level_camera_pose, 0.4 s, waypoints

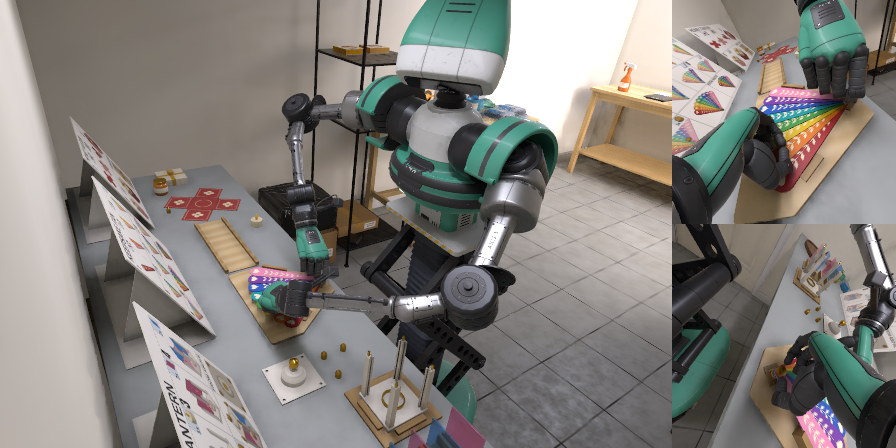R -9 715 979, -1 100 0, 40 0 -92, 12, tips 17 28 106, 18 66 107, 7 44 71, -10 41 62, -21 39 57. L -76 736 860, 12 94 33, 66 17 -73, 0, tips 17 -38 106, 19 -56 108, 6 -43 74, -10 -40 66, -21 -39 60. Base. Camera 747, 3 49 87, 100 -6 0
R498679495499600500540500408012t500500500i500500500m500500500r500500500l500500500 L481684465512594533566517427000t500500500i500500500m500500500r500500500l500500500 B500500500

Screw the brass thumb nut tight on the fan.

R498679494499600500592501460012m500500503r500500503l500499503 L481685465512594533566517427001t499504502m500500499l501500499
